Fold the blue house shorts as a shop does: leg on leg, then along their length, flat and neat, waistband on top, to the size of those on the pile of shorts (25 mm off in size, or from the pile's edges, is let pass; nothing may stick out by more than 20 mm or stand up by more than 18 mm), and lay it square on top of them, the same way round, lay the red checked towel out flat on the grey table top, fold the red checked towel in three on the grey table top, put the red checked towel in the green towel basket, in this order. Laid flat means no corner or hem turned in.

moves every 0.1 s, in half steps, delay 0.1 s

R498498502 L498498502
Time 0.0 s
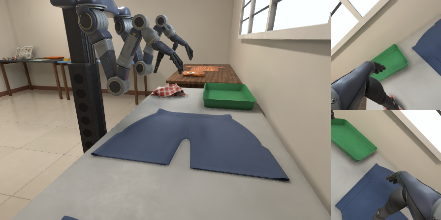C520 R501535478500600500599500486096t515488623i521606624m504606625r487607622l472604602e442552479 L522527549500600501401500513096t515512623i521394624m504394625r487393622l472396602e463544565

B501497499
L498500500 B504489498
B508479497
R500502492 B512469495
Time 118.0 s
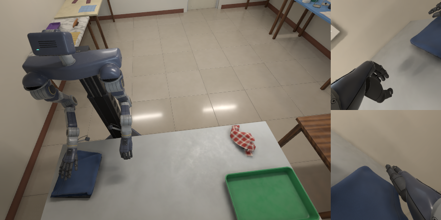C553 R336771338500591458502458409028t555604574i527643597m505651606r483645597l460623585e300735456 L421757354499600491506509599030t515476624i521431625m504431625r487431622l473429610e408742452

R484522535498502499500
R481522536498502501500
R484524535496504501500
R486526533
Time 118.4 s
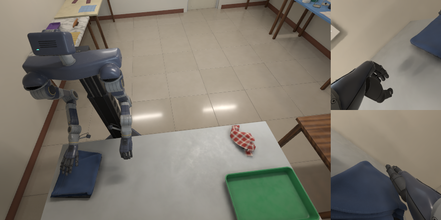C553 R332776346499590456500456410028t555604574i527643597m505651606r483645597l460623585e304729465 L421757354499600491506509599030t515476624i521431625m504431625r487431622l473429610e408742452

R485528531496502499500
R484530527496502499500
R486532521498502499500
R487534517
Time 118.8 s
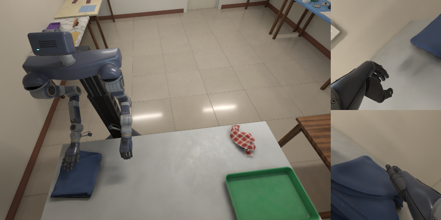C553 R329782352499588453498453412028t555604574i527643597m505651606r483645597l460623585e307725470 L421757354499600491506509599030t515476624i521431625m504431625r487431622l473429610e408742452

R488536513
R488536511
R489534509
R490530507
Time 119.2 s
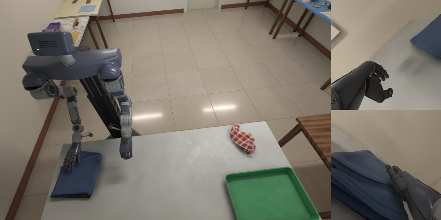C553 R327791355499588453498453412028t555604574i527643597m505651606r483645597l460623585e298726467 L421757354499600491506509599030t515476624i521431625m504431625r487431622l473429610e408742452

R486524506
R484518506
R480512505
R475506501
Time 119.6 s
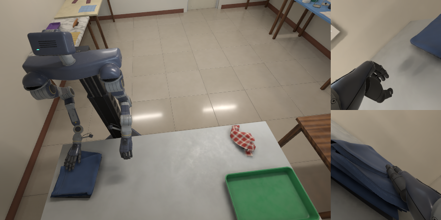C553 R323796356499588453498453412028t555604574i527643597m505651606r483645597l460623585e294727466 L421757354499600491506509599030t515476624i521431625m504431625r487431622l473429610e408742452

R475504501
R473504501
R473504501
R477506502e492498500
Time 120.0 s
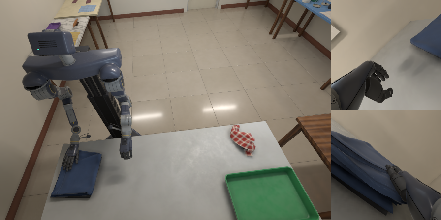C553 R317797356499588453498453412028t555604574i527643597m505651606r483645597l460623585e290726465 L421757354499600491506509599030t515476624i521431625m504431625r487431622l473429610e408742452

R481506501
R485506500
R489506501
R489506501m500504495
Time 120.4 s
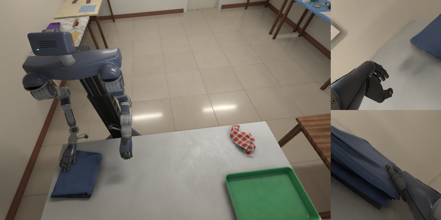C553 R314798356499588453498453412028t556604574i527643597m505651605r483645597l460623585e288726465 L421757354499600491506509599030t515476624i521431625m504431625r487431622l473429610e408742452

R491506502m500504494
R492506500m499504493
R494506500m500503496
Rt499500501m500502498
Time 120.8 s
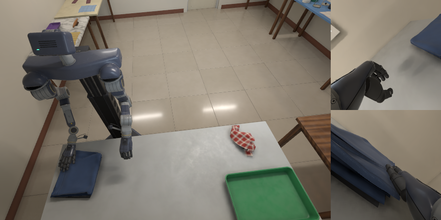C553 R312799356499588453498453412029t556604574i527643597m504653603r483645597l460623585e287726464 L421757354499600491506509599030t515476624i521431625m504431625r487431622l473429610e408742452

hold
Rt498500502m500502498
Rm500501498
hold
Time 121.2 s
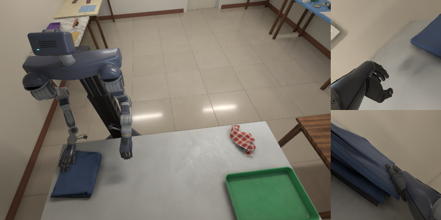C553 R312799356499588453498453412030t557604574i527643597m505654601r483645597l460623585e287726464 L421757354499600491506509599030t515476624i521431625m504431625r487431622l473429610e408742452

Rt499500501
Rt498500501m500501498
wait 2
Rm499503496
Rm499503495
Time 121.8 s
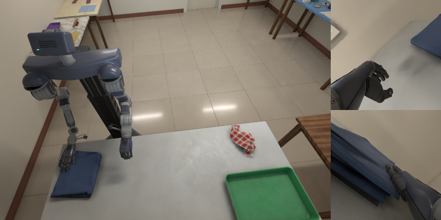C553 R312799356499588453498453412029t556604575i527643597m505652604r483645597l460623585e287726464 L421757354499600491506509599030t515476624i521431625m504431625r487431622l473429610e408742452

Rm499503494e491500495
Rm499503495e480500490
Rt498501500m499503494e475500487
R500490500m500504493e479496494
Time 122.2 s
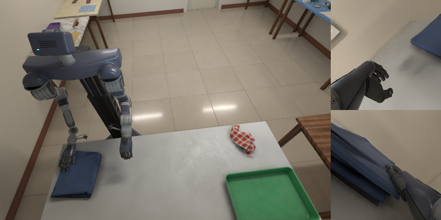C553 R312799356499588453498453412029t555604575i527643596m504653603r483645597l460623585e283726462 L421757354499600491506509599030t515476624i521431625m504431625r487431622l473429610e408742452

R500476500m500505491e492492506
R500466500t500500501m500503495
R502464501t501500500m500501498
R502464499t499500500
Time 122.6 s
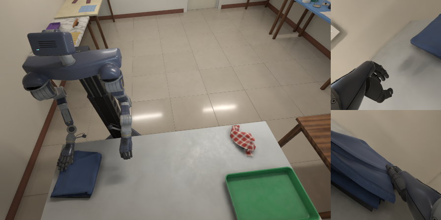C553 R312793356499588453498453412030t555604575i527643597m504654601r483645597l460623585e283723465 L421757354499600491506509599030t515476624i521431625m504431625r487431622l473429610e408742452

R504468495t498501499m500501498
R509472490502500501500t502500500m500501498
R514472481504500501500t502500500m500501498
R519470470504500499500m500501498
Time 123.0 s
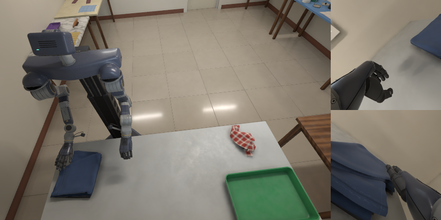C553 R314786353498589455498455411029t556604574i527643597m504652604r483645597l460623585e290724468 L421757354499600491506509599030t515476624i521431625m504431625r487431622l473429610e408742452

R525472463
R528476460504500501500
R531480457504500501500
R531486457504500499500
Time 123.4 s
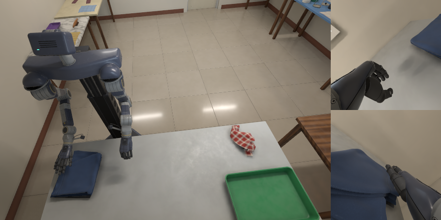C553 R320781344499590457498457410028t555604574i527643597m504651606r483645597l460623585e289730460 L421757354499600491506509599030t515476624i521431625m504431625r487431622l473429610e408742452

R529490458504500499500
R529494458
R528498460
R525500463
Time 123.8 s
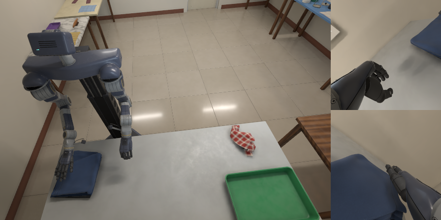C553 R326780335499591459498459409028t555604574i527643597m504651606r483645597l460623585e291737449 L421757354499600491506509599030t515476624i521431625m504431625r487431622l473429610e408742452

R523500463500500500500
R521500464
R520502466
R519502470
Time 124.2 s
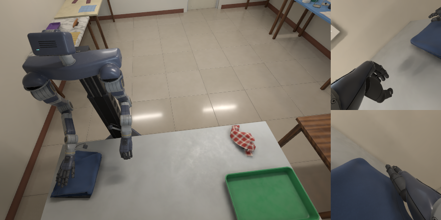C553 R331780326499591459498459409028t555604574i527643597m504651606r483645597l460623585e295741441 L421757354499600491506509599030t515476624i521431625m504431625r487431622l473429610e408742452

R515502475
R508502486
R503500497
hold
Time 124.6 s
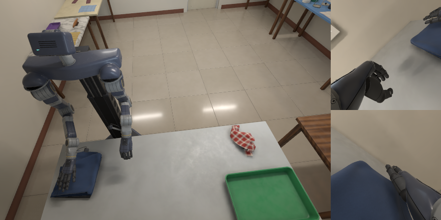C553 R334781322499591459498459409028t555604574i527643597m504651606r483645597l460623585e297742437 L421757354499600491506509599030t515476624i521431625m504431625r487431622l473429610e408742452

hold
R499508502
R498520501
R498526501
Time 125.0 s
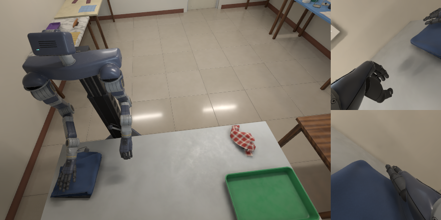C553 R333783323499591459498459409028t555604574i527643597m504651606r483645597l460623585e297742437 L421757354499600491506509599030t515476624i521431625m504431625r487431622l473429610e408742452

R498528501
R496528501502500501500
R493528502
R491526502
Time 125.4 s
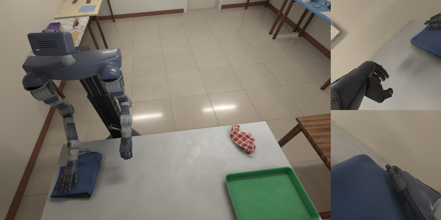C553 R333790323499592460498460408028t555604574i527643597m504651606r483645597l460623585e298742437 L421757354499600491506509599030t515476624i521431625m504431625r487431622l473429610e408742452

R489524501
R487522501
R487518501
R484510499
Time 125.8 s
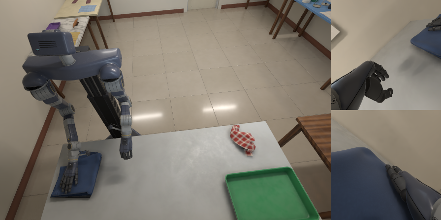C553 R330795322499592460498460408028t555604574i527643597m504651606r483645597l460623585e299742437 L421757354499600491506509599030t515476624i521431625m504431625r487431622l473429610e408742452

R477506500
R470504502
R465502500
R463502500
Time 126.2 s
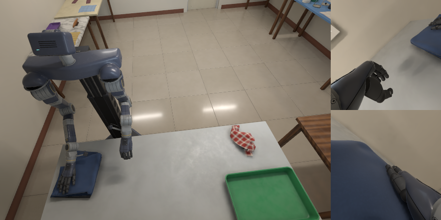C553 R324796322499592460498460408028t555604574i527643597m504651606r483645597l460623585e299742438 L421757354499600491506509599030t515476624i521431625m504431625r487431622l473429610e408742452

R465502500
R469502499
R473504499502500501500
R477506500m500504495
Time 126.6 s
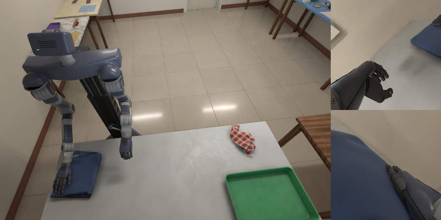C553 R317797321499592461498461408028t555604574i527643597m505651605r483645597l460623585e298742439 L421757354499600491506509599030t515476624i521431625m504431625r487431622l473429610e408742452

R479506500m500504494
R483508501m499504494
R487508501m499503495
R489508501m498503494
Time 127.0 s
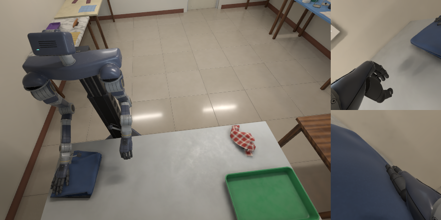C553 R313798321499592460498460408030t556604574i527643596m506654602r483645597l460623585e298742439 L421757354499600491506509599030t515476624i521431625m504431625r487431622l473429610e408742452

R492508500m498503494
Rm498504493
R495506503m498504492
Rm498504491
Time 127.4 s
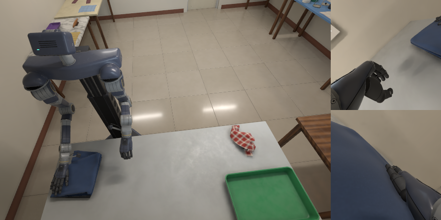C553 R313799321499592460499460408031t557604574i527644596m504656599r483645597l460623585e298742439 L421757354499600491506509599030t515476624i521431625m504431625r487431622l473429610e408742452

R498504501t498500501i499499501m499504491
Ri499499502m500500498
Rm501495507
Rm501492512
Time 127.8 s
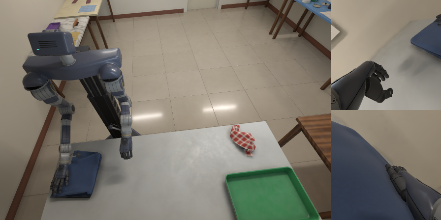C553 R313799321499592460499460408032t556604574i527644596m503658594r483645597l460623585e298742439 L421757354499600491506509599030t515476624i521431625m504431625r487431622l473429610e408742452

Rt497500502m501495508
hold
hold
Ri499498502m501498503
R497502503
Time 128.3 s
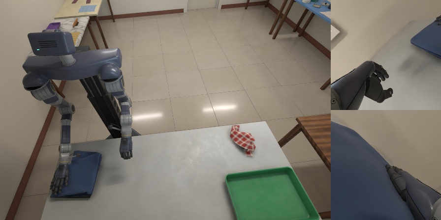C553 R313799321499592460498460408030t555604574i527644597m504655600r483645597l460623585e298742439 L421757354499600491506509599030t515476624i521431625m504431625r487431622l473429610e408742452

R497492503
R498480501i499499501m500498503
R501470502
R501464502t501500500i500501499m499500500
